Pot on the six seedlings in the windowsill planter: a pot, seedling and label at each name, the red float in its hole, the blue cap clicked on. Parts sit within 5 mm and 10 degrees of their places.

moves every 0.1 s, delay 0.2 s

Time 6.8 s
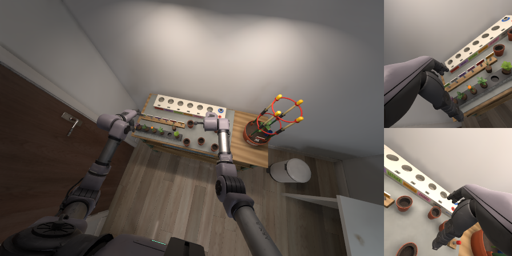C566 R531704349500600500522500597096t515488623i526605624m505606625r484606622l460602603e542637246 L418684338500600500478500403096t515512623i526395624m505394625r484394622l460398603e401642234

hold
R503501498 L503502499t500497501i500503501m500504500r500504500l501503501
R507504496500501499500 L507505496500501500500t500493501i499507501m500507500r501507500l501505503
R515509490500502498500 L515510491500502500500t500490501i499510501m500510500r501510500l502507503
R523514483500504497500 L524516486500504500500t500489500i499510500m500511500r501510500l501506503
R531518476500505496500 L532522481500505500500t500490500i499510500m500511500r501511500l501505502
R536519471500505496500 L538527477500506500500t500494501i500502500m500502500r501506500l501505502
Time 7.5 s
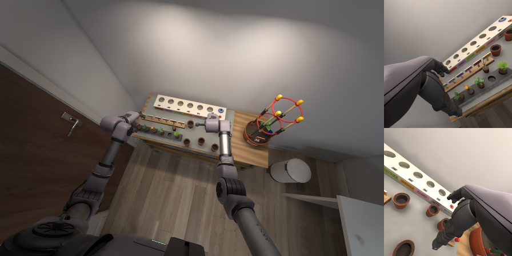C567 R529705343502600500526499597096t515488623i526605624m505606625r484606622l460602603e535637240 L416685334500600500474500403082t515502624i525405626m505404625r485404622l462405607e398643231

R538519468500505495500 L541528476500506500500t501477499i499511500m500507499r500504500l501506502
R539518465500505494500 L542528476500506500500t500498500i500501500m500502500
R537516463500505494500 L539527477500505500500t500495500i500503500m500503500
R537514461500504493500 L535524479500505500500t499509500i500498500r500502500
R536511460500503493500 L527518485500504500500r500501500
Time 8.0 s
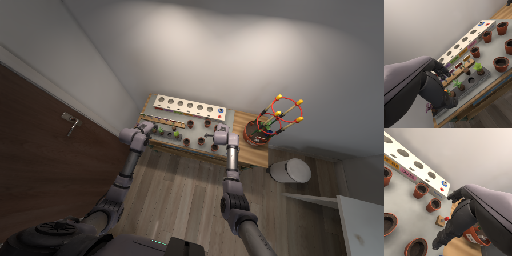C566 R556716328511599500534497594096t515488623i526605624m505606625r484606622l460602603e548649225 L444702323500600500465500406061t515489625i524413626m505412625r485411622l463412609e427653221

R535509459500503492500 L518512490500503500500
R533507457500503492500 L509507495
R531504455500502492500
R530500454499501492500
R528497454499501492500 L500499500
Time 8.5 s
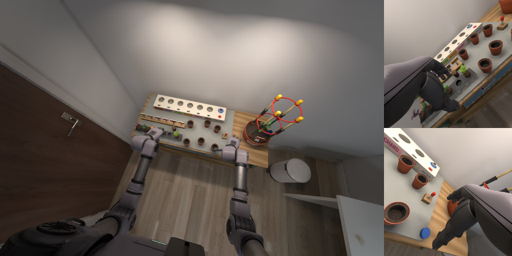C566 R575720307524597499537491592096t515488623i526605624m505606625r484606622l460602603e554654204 L453707319500600500461500408066t515494625i524413626m505412625r486412622l463412609e436654217

R526494452500500491500
R523491452500499491500
R520486451500498491500
R518482451500497491500
R513479452500495491500
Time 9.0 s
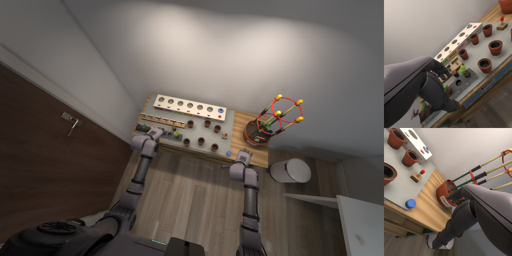C566 R588716282538592500535486593096t515488623i526605624m505606625r484606622l460602603e560653180 L453707319500600500461500408066t515494625i524413626m505412625r486412622l463412609e436654217

R509475453500494491500
R503470455501493492500
R498466456501492492500
R494467462500492494500
R491468467500492495500
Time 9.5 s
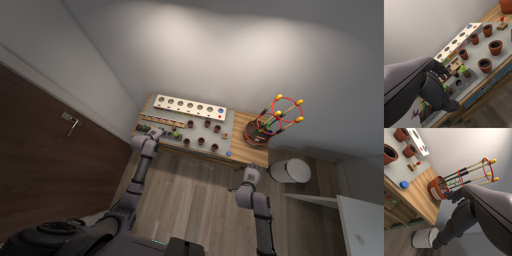C566 R593701259551586506522480596096t515488623i526605624m505606625r484606622l460602603e569643153 L453707319500600500461500408066t515494625i524413626m505412625r486412622l463412609e436654217

R491475477500494497500
R493483485500496498500
R496492493500498499500
hold
hold
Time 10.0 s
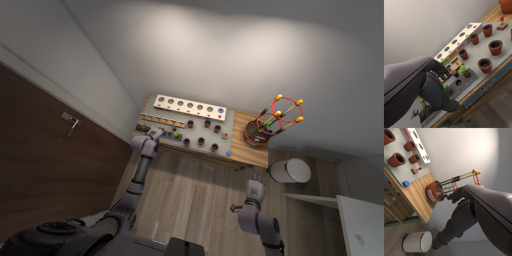C566 R589690248555583512511479597096t515488623i526605624m505606625r484606622l460602603e574632140 L453707319500600500461500408066t515494625i524413626m505412625r486412622l463412609e436654217

R500500500
hold
B504501495
B514504482
B528507464
B541510448
B550512436
